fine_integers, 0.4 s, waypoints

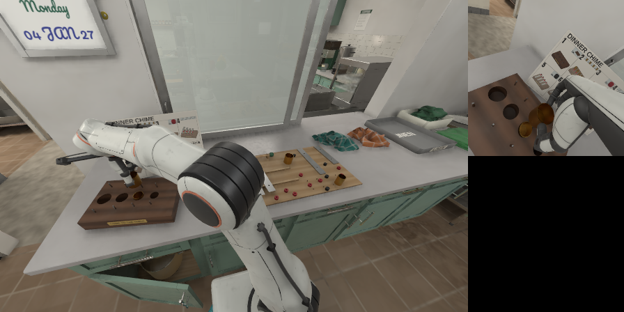R 566 464 1066, -6 -2 -100, 98 20 -6, 30, tips 23 30 159, 24 99 156, 9 64 89, -15 60 80, -31 60 72. Base. Camera 25 140 1563, 75 -17 -64, -21 -98 0
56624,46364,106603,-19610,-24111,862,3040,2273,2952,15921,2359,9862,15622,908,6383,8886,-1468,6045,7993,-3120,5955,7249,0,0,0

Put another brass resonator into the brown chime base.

55462,60229,103239,-18757,-24735,762,1419,2267,3690,15737,2438,9270,15457,910,6324,8916,-1494,6062,7989,-3040,5916,7285,-2,0,0
